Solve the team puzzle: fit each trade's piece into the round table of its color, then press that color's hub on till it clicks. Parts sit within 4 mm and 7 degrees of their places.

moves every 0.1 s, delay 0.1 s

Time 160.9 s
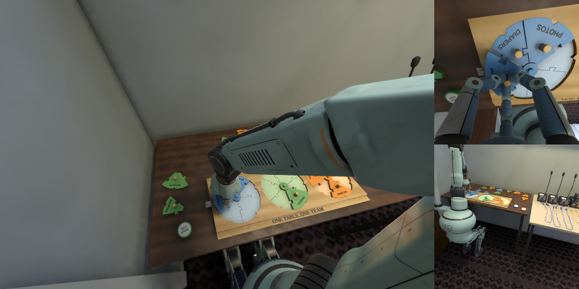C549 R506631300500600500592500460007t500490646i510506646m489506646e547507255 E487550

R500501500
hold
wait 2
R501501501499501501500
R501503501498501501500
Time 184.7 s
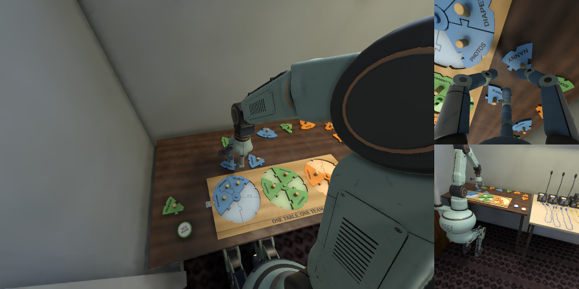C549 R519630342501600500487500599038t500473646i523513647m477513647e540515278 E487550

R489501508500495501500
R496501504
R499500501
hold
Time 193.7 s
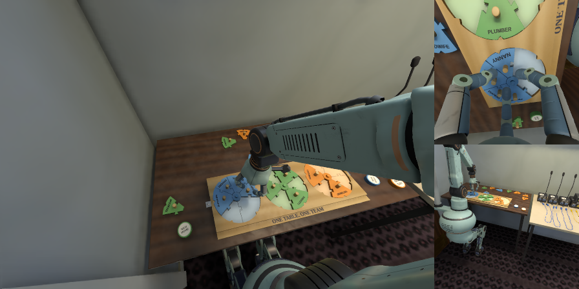C549 R530624307500600500452500412037t500473647i523513646m477513647e550505245 E487550

B499491500
B498486500
B498482499
B498478499
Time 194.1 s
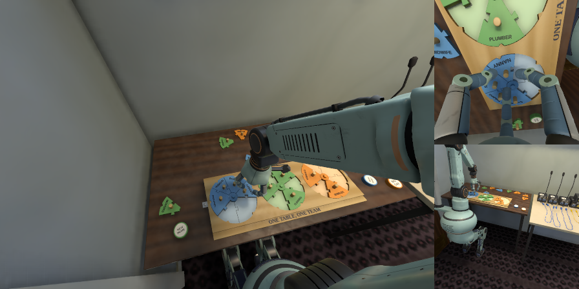C549 R530624307500600500452500412037t500473647i523513646m477513647e549505245 E487550

B498474499
B497471499
B497469499
B497466499
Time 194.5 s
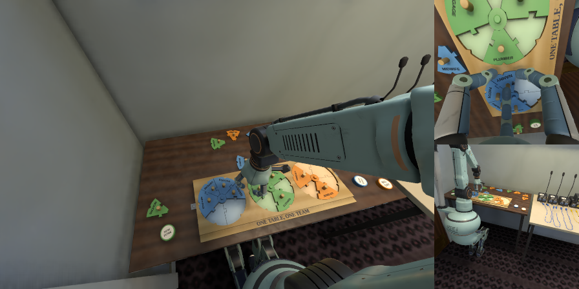C549 R530624307500600500452500412037t500473647i523513646m477513647e549505245 E487550

B497464499
B496463499
B496463499
B496462499
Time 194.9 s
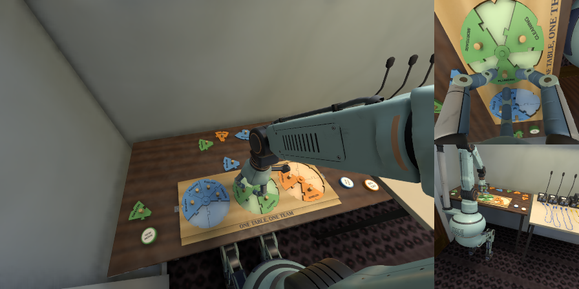C549 R530624307500600500452500412037t500473647i523513646m477513647e551505245 E487550

B497464499
B497464499
B497466499
B497468499
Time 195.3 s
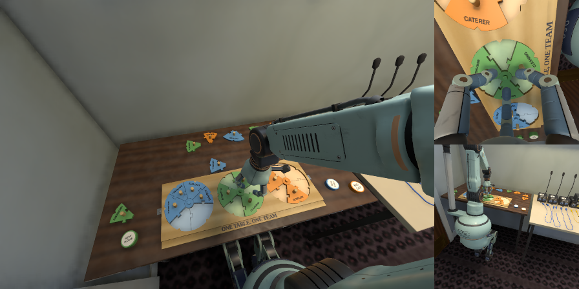C549 R530624307500600500452500412037t500473647i523513646m477513647e548505244 E487550

B497471499
B497475499
B498479499
B498482500
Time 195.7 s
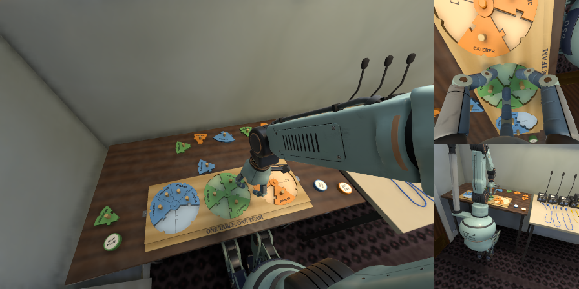C549 R530624307500600500452500412037t500473647i523513646m477513647e549505245 E487550

B499486500
B499491500
B499495500
hold
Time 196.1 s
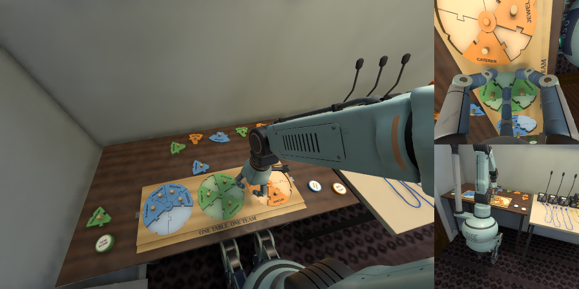C549 R530624307500600500452500412037t500473647i523513646m477513647e550505245 E487550

hold
hold
hold
R500500501
R500500506500501500500
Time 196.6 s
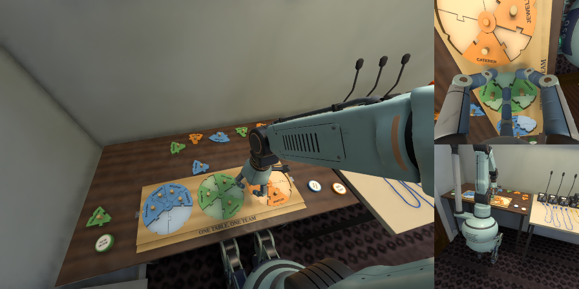C549 R530624307500600500452500412037t500473647i523513646m477513647e550505245 E487550

R501501514500502500500
R502502527500504500500
R503503539500505500500
R503503546500506500500
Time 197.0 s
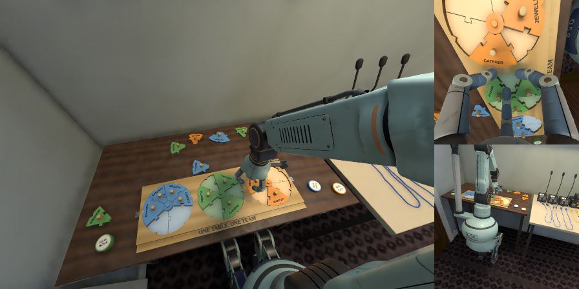C549 R530625315500600500449500414037t500473647i523513646m477513647e547506254 E487550

R503503550501507500500
R503504550501507500500
R503504550501507500500
R503503549501507500500
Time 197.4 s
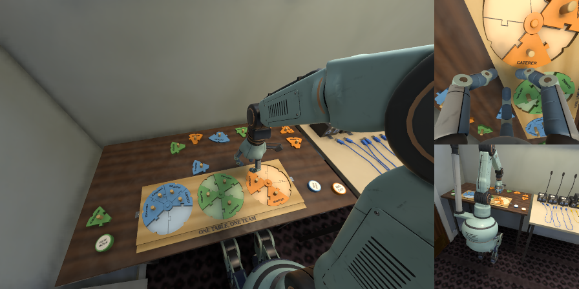C549 R531626334500600499442499419037t500473647i523513646m477513647e545510267 E487550

R502503550501507500500
R503503549501507500500
R503504549501507500500
R503504549501507500500
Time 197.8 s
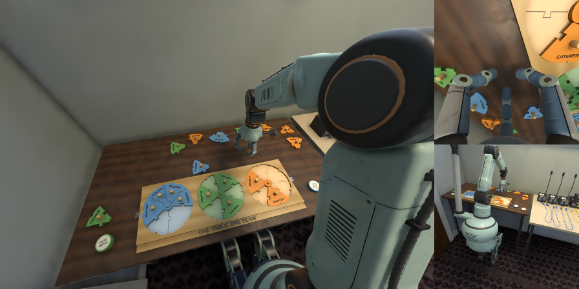C549 R533627356500600500433500426037t500473647i523513646m477513647e543518284 E487550

R503503549500506500500
R502503549500506500500
R502504548501507500500
R503503543501506500500
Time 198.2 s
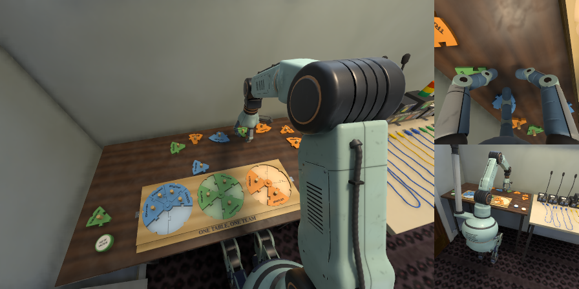C549 R534629377500600499426499432037t500473647i523513646m477513647e542530299 E487550

R503503537501505500500
R501502526501504500500
R500501515
R500500506
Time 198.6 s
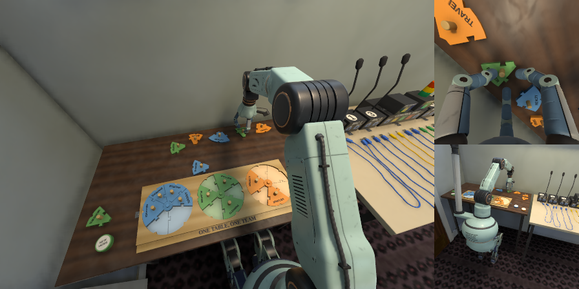C549 R535630393500600499421499439037t500473647i523513646m477513647e542542311 E487550

hold
hold
R500502500t500506500i496498500m505497500
R501505500
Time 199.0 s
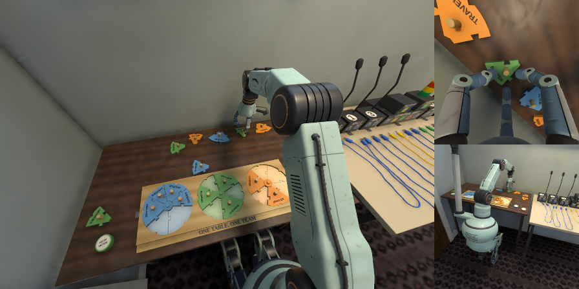C549 R535630395500600500421500439037t500473647i523513646m477513647e542544312 E487550

R501509500t500506500i496497500m505497500
R500511500t500506500i496497500m506497500
R500512500t500506500i496497500m505497500
R500511500t500506500i496498500m506497500
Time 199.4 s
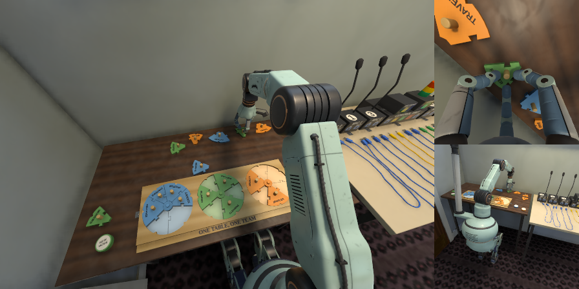C549 R535633395500600500421500439025t500480647i519510647m483510647e542545312 E487550

R500508500t500506500i495498500m506497499
R500505500t500506500i495498500m506497499
Rt500506500i495497500m505497500
Rt500502499i499499499m501499499
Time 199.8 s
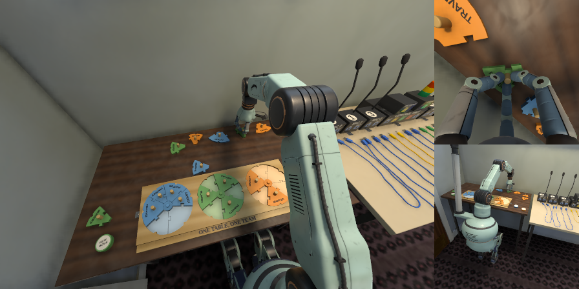C549 R535637395500600500421500439010t500488647i513508647m490506647e542546313 E487550

Rt500507496i492495495m508495495
Rt500512492i484491490m516491489
Rt500516491i480488487m520488486
hold
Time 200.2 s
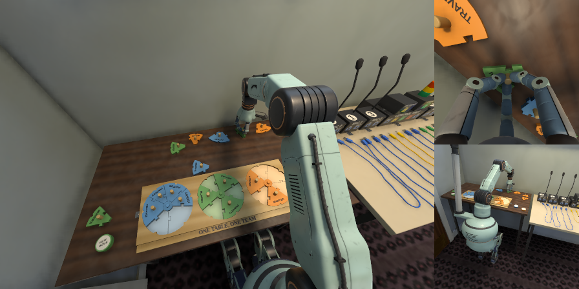C549 R535637395500600500421500439007t500490646i512508646m491506646e542546313 E487550

R500499500t500514492m519489487
R500494500m519490487
R500487500
R500478500
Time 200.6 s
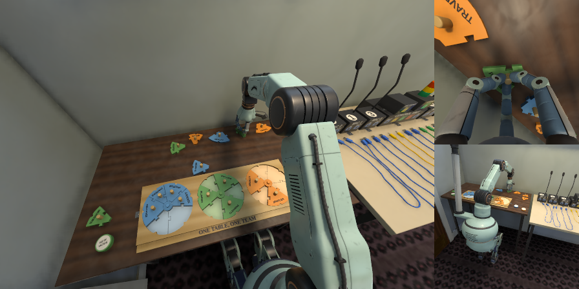C549 R535636395500600500421500439007t500490646i512507646m491505646e542546313 E487550

R500471499500501500500
R498475493500504500500
R496484484500508500500
R493491470500515500500
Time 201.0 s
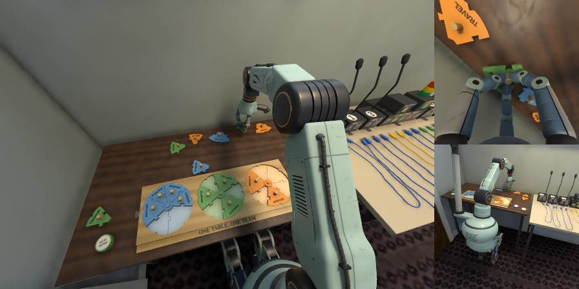C549 R535625392500600500418500442007t500490646i512507646m491505646e543541310 E487550

R491496456500522500500
R489499448500526500500
R488500445499528500500
R487500444499529500500
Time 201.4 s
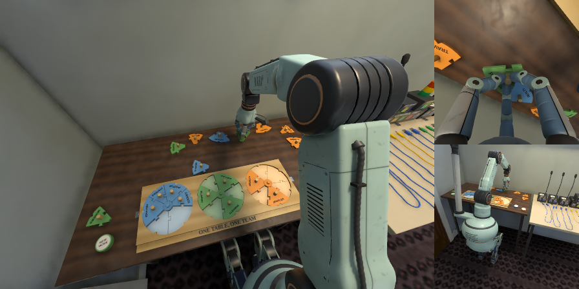C549 R530624373500600501404500472007t500490646i512507646m491505646e542527297 E487550

R487500444499529500500
R488499443499529500500
R488499443499529501500
R487500444499528501500
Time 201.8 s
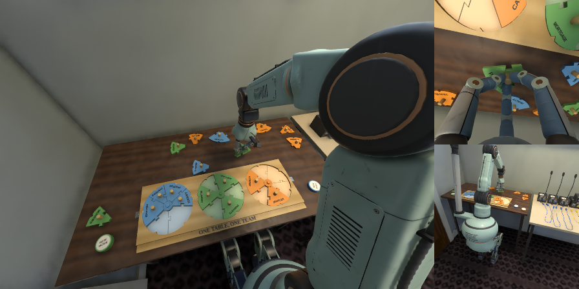C549 R525624349500600501401500516007t500490646i512507646m491505646e542516279 E487550

R487500444499529500500i480489487m519491488
R488500444499529500500
R488500446498528501500
R489499450498525501500
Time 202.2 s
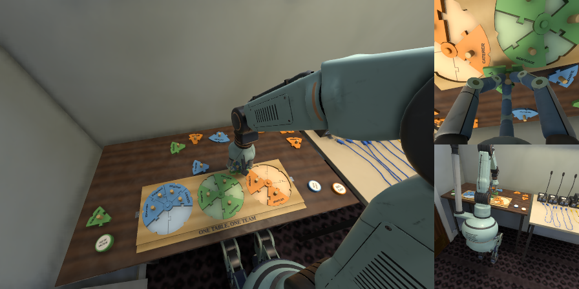C549 R520624324500600501417500555007t500490646i512507646m491505646e544508262 E487550

R490500458499521500500
R493503471499515500500
R496507484499509500500
R498513494499504500500
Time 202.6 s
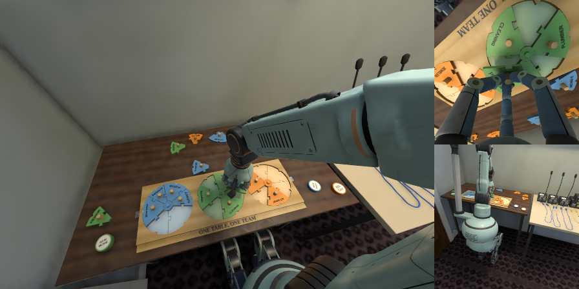C549 R516625309500600501435500576007t500490646i512507646m491505646e549506252 E487550

R499517498
R499514500
R500509500
R500505500
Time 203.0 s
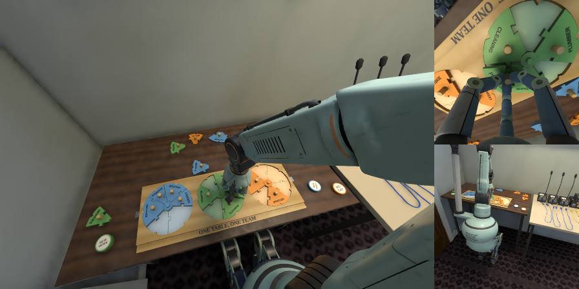C549 R516631307500600500437500577007t500490646i512507646m491505646e547506255 E487550

hold
hold
Rm520492487
hold
R500501500500499501500
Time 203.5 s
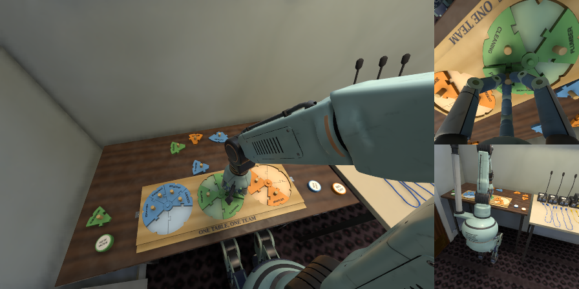C549 R516632307500600500437500577007t500490646i512507646m491506646e547507256 E487550

R500502500501498501500
R500504500
R500504500
R500505500
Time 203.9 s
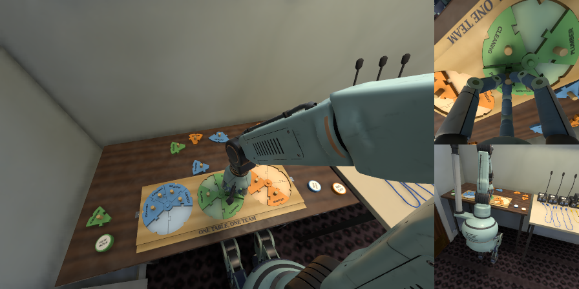C549 R516633307499600501435499576007t500491646i512507646m491506646e546507256 E487550

R500505500
R500505500
R500505500
hold
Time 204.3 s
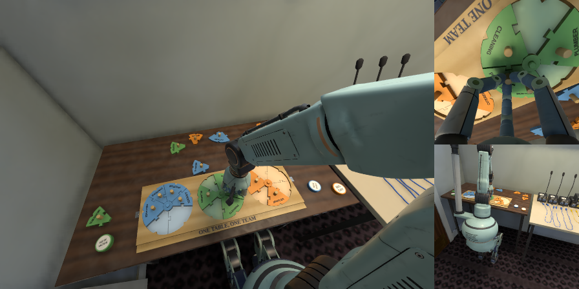C549 R516635307499600501435499576007t500491646i512507646m491506646e546507258 E487550

hold
Rt500510495i484491491m515494492
Rt500503498i494497497m505498497
Rt500499500i501500500m499500500
Rt500497500i503501500m498501500
Rt500497500i502501500m498501500
hold
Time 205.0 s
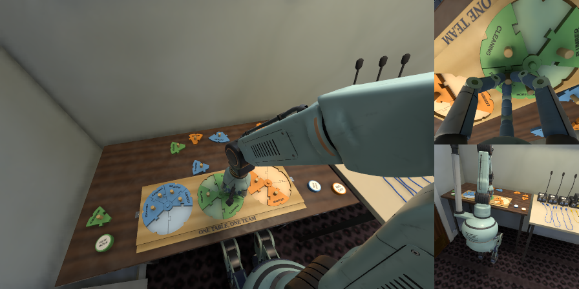C549 R516635307499600501435499576011t500489646i514508646m490506646e545507258 E487550

Rm499501500
Rt500498500i499500500m498501500
Rt500498500
Rt500498500m498501500
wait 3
R500496500t500489500i509505500m490505500
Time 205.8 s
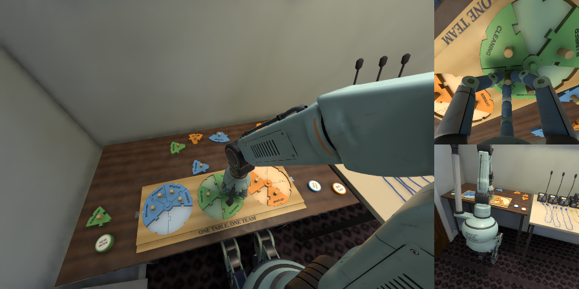C549 R516636307499600501435499576016t500484646i514509646m486508646e545507258 E487550

R500492500
R500486500
R499482501
R495484504500503500500
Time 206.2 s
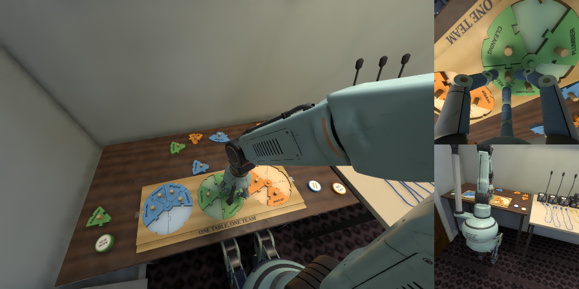C549 R516632307499600501435499576035t500474646i522513646m478513646e547507256 E487550

R489490509499507500500
R479497519499513500500
R470502527500519500500
R465504532500523500500
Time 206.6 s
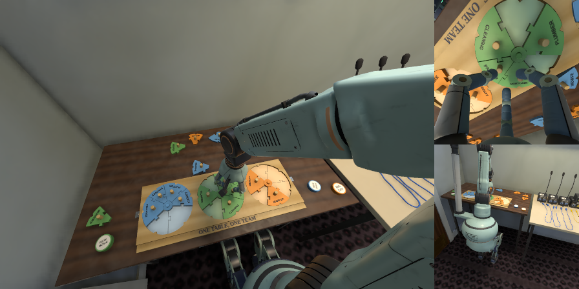C549 R511627312499600500444499583038t500473646i523514646m477513646e546507257 E487550

R462504534500525500500
R461504534500525500500
R462503533500525501500
R467503530500522501500
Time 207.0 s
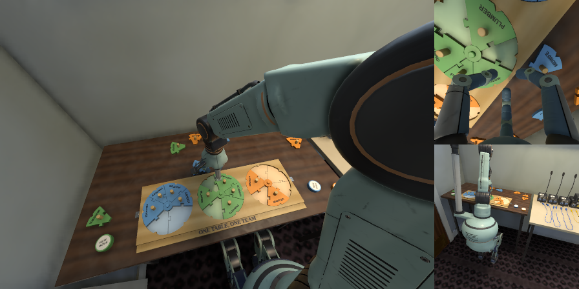C549 R495629326501600500477500597038t500473646i523514646m477513646e535513272 E487550

R472503526500518500500
R480502518501513500500
R488501510501508501500
R495500504
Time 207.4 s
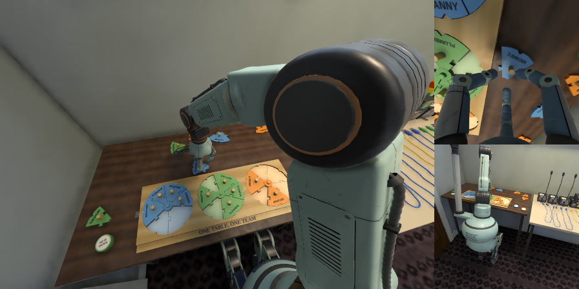C549 R483630337501600499505500600038t500473646i523514646m477513646e527519281 E487550

hold
R500500500500500500500
hold
Rt500504500i496498500m504498500
R500502500
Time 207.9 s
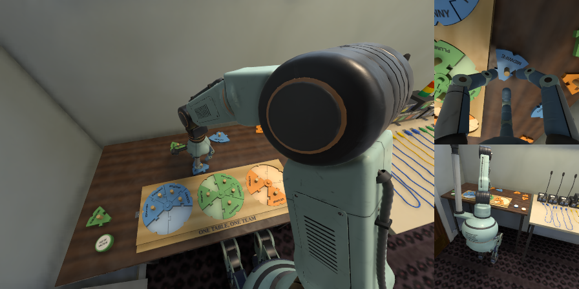C549 R481630338500600500507500600038t500473646i523514646m477513646e527520282 E487550

R500505500i496497500
R501509500t500504500i496497500m504498500
R501512500i496497500
R500513500t500504500i496498500m503498500
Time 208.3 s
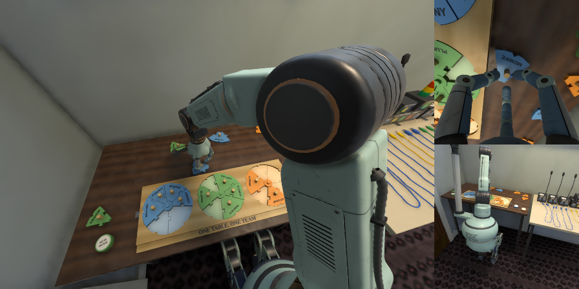C549 R481633338500600500507500600027t500479646i518510647m481511646e526521282 E487550

R500511500t500504500i496498500m504498500
R500508500i496498500
R500505500t500504500i496498500m504498500
Rt500504500i496497500m504498500
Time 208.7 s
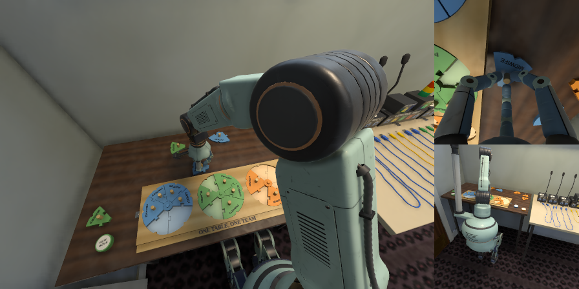C549 R481637338500600500507500600018t500483646i514508647m485509646e525522284 E487550

R500501500i496497500m504498500
Rt500504500i495497500m504498500
Rt500500501i499500499m504497500
Rt500503499i495497497m504497498
Rt500509495i487493492m512493493
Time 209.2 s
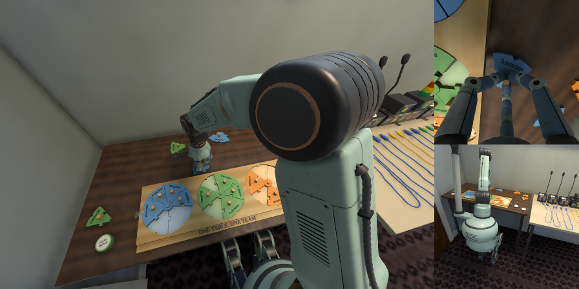C549 R481637338500600500507500600010t500486647i511506647m489507647e525522284 E487550

R500499500t500511494i485491491m513492491
R500494500i486492491
R500487500
R500478500m512493492
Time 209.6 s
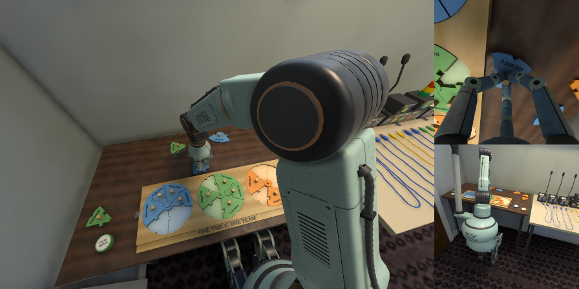C549 R481636338500600500507500600008t500487646i510505646m490506646e525522284 E487550

R500471499i487493492
R497474495500497500500
R493483488500492500500
R487492477500485500500
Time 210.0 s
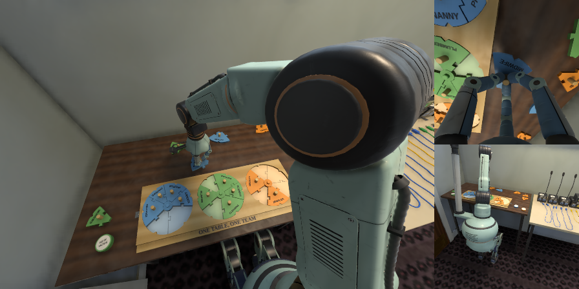C549 R480625336500600500504500600008t500488646i509505646m489506646e528519280 E487550

R481497467500479500500
R477500460500474500500
R476500458500472500500
R476500458499472500500t500510494i486492491m514493492
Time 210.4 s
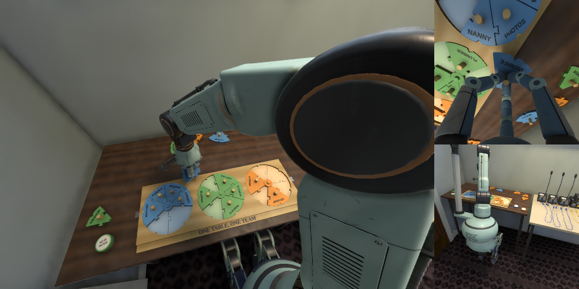C549 R471624319500600501466499594008t500488646i509505646m489506646e527515272 E487550

R476500457499473500500t500511494i485491491m515492491
R476500457499473500500t500512493i484490490
R476500457500472500500t500513493i484490489m516491490
R476500458499473501500i483490488m517490489
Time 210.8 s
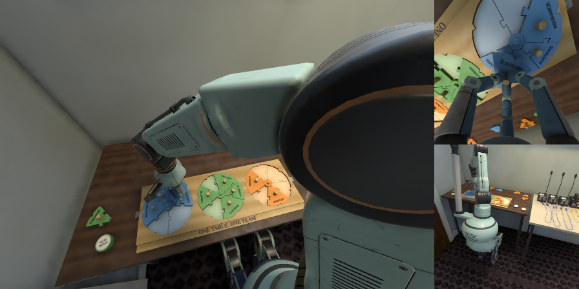C549 R462624303501600500434500575007t500488645i509505646m490506646e526514269 E487550

R477500459499473501500t500514492i482489487m518490488
R479500463499476500500i482489488
R482500468500480500500
R488503478499486500500
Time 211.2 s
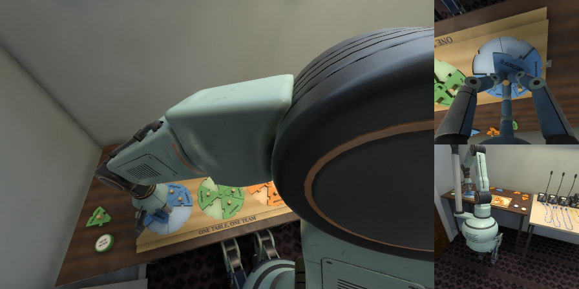C549 R452624286501600500411500546007t500488645i509505646m490506646e522514265 E487550

R493508488499492500500
R497513496
R499516499500499501500
R500515500
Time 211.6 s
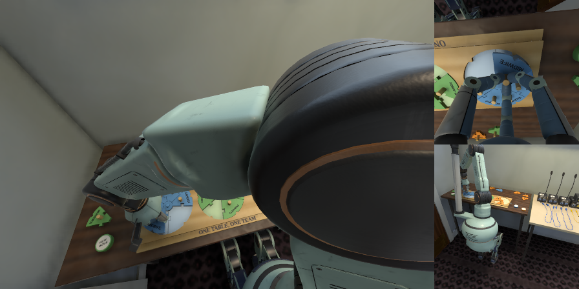C549 R449629281500600500407500535007t500488645i509505646m490506646e518516265 E487550

R501511500
R500505500
hold
hold
